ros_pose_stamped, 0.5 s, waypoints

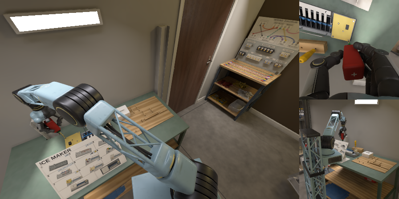R 611 714 257, -2 6 -100, -52 85 6, 37, tips 0 -26 176, 30 20 177, 0 34 179, -30 20 177. Base. Camera 21 184 928, 70 -17 -69, -24 -97 0
pose: {position: {x: 0.6109, y: 0.7140, z: 0.2570}, orientation: {x: 0.272, y: -0.962, z: -0.031, w: 0.001}}
gripper: {position: 0.0369}
thumb: {thumb_x: 0.0000, thumb_y: -0.0261, thumb_z: 0.1760}
index: {index_x: 0.0303, index_y: 0.0200, index_z: 0.1771}
middle: {middle_x: 0.0000, middle_y: 0.0342, middle_z: 0.1793}
ring: {ring_x: -0.0303, ring_y: 0.0196, ring_z: 0.1766}
base: {forward: 0.0000, left: 0.0000, turn_left: 0.000}

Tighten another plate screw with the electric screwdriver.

pose: {position: {x: 0.6104, y: 0.7143, z: 0.2532}, orientation: {x: 0.272, y: -0.962, z: -0.031, w: 0.001}}
gripper: {position: 0.0213}
thumb: {thumb_x: 0.0000, thumb_y: -0.0202, thumb_z: 0.1742}
index: {index_x: 0.0303, index_y: 0.0234, index_z: 0.1775}
middle: {middle_x: 0.0000, middle_y: 0.0193, middle_z: 0.1764}
ring: {ring_x: -0.0303, ring_y: 0.0240, ring_z: 0.1779}
base: {forward: 0.0000, left: 0.0000, turn_left: 0.001}
